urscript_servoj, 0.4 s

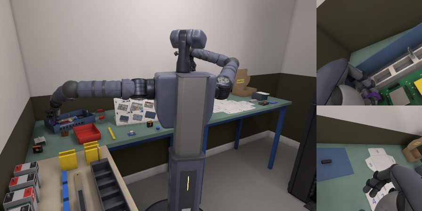R joints 112 37 -85 100 73 -104 84, 558 -185 329, 0 1 -100, 88 -47 0, 29, tips 15 25 124, 24 69 125, 7 69 125, -10 40 66, -21 39 60. L joints 64 95 -89 64 89 -29 22, 391 795 47, 7 4 -100, -71 -70 -7, 2, tips 15 -38 123, 24 -55 126, 6 -56 125, -10 -43 56, -22 -42 51. Torso joints 693. Base. Camera -870 238 547, 94 -12 -31, -12 -99 1
servoj([1.9528, 0.6537, -1.4761, 1.7444, 1.2720, -1.8181, 1.4747]) # right
rq_move(177) # right
set_thumb([0.015, 0.025, 0.124]) # right
set_index([0.024, 0.069, 0.125]) # right
set_middle([0.007, 0.069, 0.125]) # right
set_ring([-0.010, 0.040, 0.066]) # right
set_little([-0.021, 0.039, 0.060]) # right
servoj([1.1235, 1.6572, -1.5548, 1.1255, 1.5607, -0.5088, 0.3800]) # left
rq_move(250) # left
set_thumb([0.015, -0.038, 0.123]) # left
set_index([0.024, -0.055, 0.126]) # left
set_middle([0.006, -0.056, 0.125]) # left
set_ring([-0.010, -0.043, 0.056]) # left
set_little([-0.022, -0.042, 0.051]) # left
set_torso([0.693])
set_base([0.000, 0.000, 0.0000])

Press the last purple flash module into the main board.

servoj([1.9546, 0.6394, -1.4775, 1.7308, 1.2720, -1.8210, 1.4734]) # right
set_thumb([0.016, 0.025, 0.124]) # right
set_ring([-0.010, 0.041, 0.066]) # right
servoj([1.1159, 1.6395, -1.5638, 1.1039, 1.5870, -0.5140, 0.3524]) # left
rq_move(255) # left
set_thumb([0.022, -0.081, 0.096]) # left
set_index([0.018, -0.029, 0.113]) # left
set_middle([0.004, -0.035, 0.112]) # left
set_ring([-0.011, -0.043, 0.056]) # left
set_little([-0.021, -0.042, 0.051]) # left
set_torso([0.692])
set_base([0.000, 0.000, -0.0001])
